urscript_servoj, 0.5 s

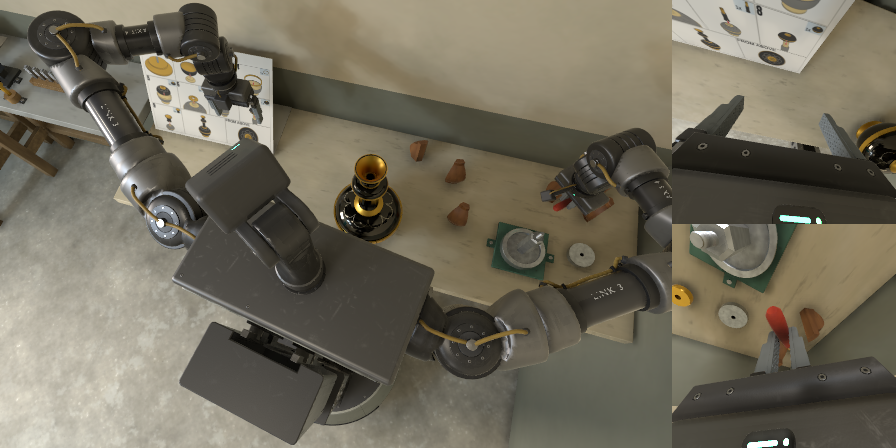R joints 103 53 -115 97 -72 -7 -9, 553 -454 155, 18 -14 -97, 62 79 0, 15. L joints 125 61 -124 123 -79 12 -22, 417 414 233, 0 0 -100, 17 -99 0, 106. Torso joints 745. Base. Camera -46 -128 1098, 30 19 -93, 41 -91 -5
servoj([1.7939, 0.9228, -2.0051, 1.6853, -1.2651, -0.1286, -0.1614]) # right
rq_move(220) # right
servoj([2.1806, 1.0640, -2.1642, 2.1491, -1.3759, 0.2067, -0.3827]) # left
rq_move(10) # left
set_torso([0.745])
set_base([0.000, 0.000, 0.0000])

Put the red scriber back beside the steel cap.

servoj([1.7354, 0.8201, -2.1362, 1.3910, -1.3261, -0.1763, 0.4452]) # right
rq_move(255) # right
servoj([2.1797, 1.0634, -2.1643, 2.1498, -1.3755, 0.2059, -0.3815]) # left
set_base([0.000, 0.000, 0.0002])
